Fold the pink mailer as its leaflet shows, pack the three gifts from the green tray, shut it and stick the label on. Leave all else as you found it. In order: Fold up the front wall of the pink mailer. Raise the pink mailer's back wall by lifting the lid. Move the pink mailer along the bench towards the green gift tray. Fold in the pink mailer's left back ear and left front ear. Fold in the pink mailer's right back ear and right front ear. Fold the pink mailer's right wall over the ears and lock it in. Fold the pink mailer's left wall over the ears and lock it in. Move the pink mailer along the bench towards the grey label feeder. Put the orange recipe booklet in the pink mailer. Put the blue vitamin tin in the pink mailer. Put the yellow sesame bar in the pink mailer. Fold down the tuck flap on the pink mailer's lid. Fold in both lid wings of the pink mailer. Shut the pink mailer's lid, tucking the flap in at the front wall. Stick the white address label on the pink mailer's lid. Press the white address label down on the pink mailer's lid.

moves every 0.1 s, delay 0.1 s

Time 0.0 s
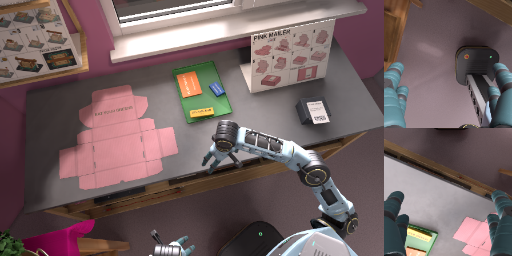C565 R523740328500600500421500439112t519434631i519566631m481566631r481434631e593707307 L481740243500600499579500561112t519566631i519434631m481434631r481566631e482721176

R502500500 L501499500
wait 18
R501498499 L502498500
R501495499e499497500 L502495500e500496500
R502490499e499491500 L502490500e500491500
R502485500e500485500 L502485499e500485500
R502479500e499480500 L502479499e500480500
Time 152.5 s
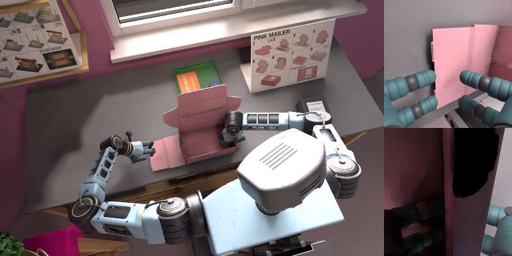C565 R543797367504600501597496525003t519492608i519511609m481511608r481492608e612720351 L448785348553584514581445521025t519520609i519479609m481480609r481521609e420704272

hold
R502507498500500500500 L503514498
R502507498500500499500 L504526497
R501507498501500498500 L504530497500499501500
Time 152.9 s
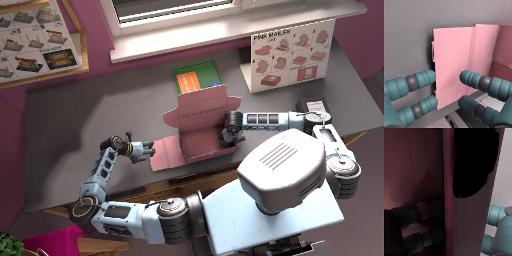C565 R543797367505600501597495525003t519492608i519511609m481511608r481492608e612720351 L448787348553584514581445521025t519520609i519479609m481480609r481521609e421705272

L503525499
R501508498501499499500 L502515499
L502507500
L504502501
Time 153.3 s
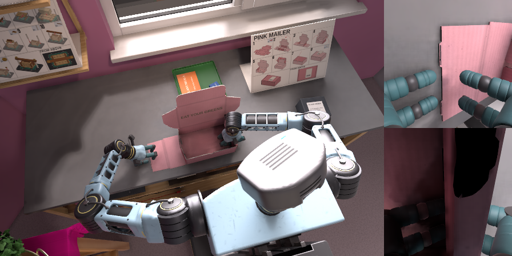C565 R543797367507600502596493526003t519492608i519511609m481511608r481492608e611720351 L449794347552584514581446522024t519520609i519480609m481480609r481521609e422709274

L508501502
L511501503m500498501
L512500503
L510496502
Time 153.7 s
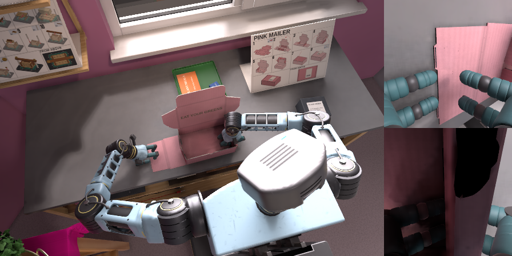C565 R543797367507600502596493526003t519492608i519511609m481511608r481492608e610720351 L451794348552584514581446522024t519520609i519480608m481481608r481521609e422709274

L507491501i500498502
L505486501
L506483502m500500501
L508481502
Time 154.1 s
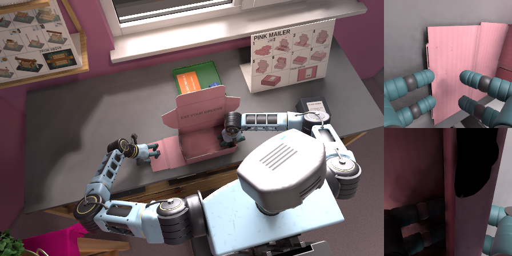C565 R543797367507600502596493526003t519492607i519511609m481511608r481492608e611720351 L452792348552584514581446522027t519520609i519477610m481477610r481521609e422708274

L511480503i500502499m500502500
L515479504i500504499m500504499
L520478505i500505498
L530479508500500501500m500506498
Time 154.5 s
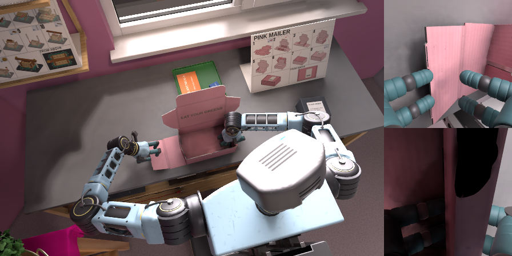C565 R543797367507600502596493526003t519492607i519511609m481512608r481492608e611720351 L454786349551585514582447522028t519520609i519476610m481476610r481521609e421706272

L540482511499500502500i500506498
L547487513500501498500m500505500
R501507499 L548492513502501492500m500503502
R501507499500500500500 L542497511504501486500i500498504m500499505e505510509
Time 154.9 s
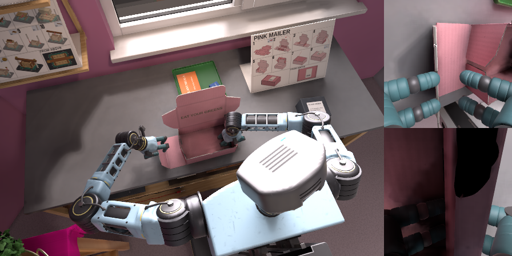C565 R543797367507600502596493526003t519492607i519511609m481511608r481492608e611720351 L465778351550585514582448522019t519520609i519485604m481485604r481521609e421704274

L532499509504500484500i500495506m500495507
L512499503502500493500i500493507m500493507
L491498497499499504500t500505500i500488506m500487507r500504500
L469497491497500510500t500507503i500483508m500482508r500507503
